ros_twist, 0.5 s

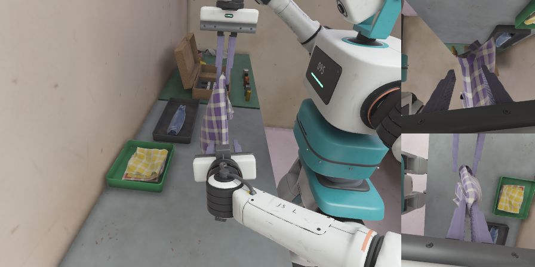R 406 45 393, 0 9 -100, 100 0 0, 11. L 384 129 232, 0 -94 -34, 98 6 -17, 53. Base. Camera 408 623 624, 7 -81 -58, -99 -12 4

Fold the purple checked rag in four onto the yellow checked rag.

right_twist: {linear: {x: 0.000, y: 0.000, z: 0.000}, angular: {x: 0.00, y: 0.00, z: 0.00}}
right_gripper: {position: 0.006}
left_twist: {linear: {x: 0.000, y: -0.003, z: -0.001}, angular: {x: 0.00, y: 0.00, z: 0.00}}
left_gripper: {position: 0.043}
cmd_vel: {linear: {x: 0.000, y: 0.000}, angular: {z: 0.000}}
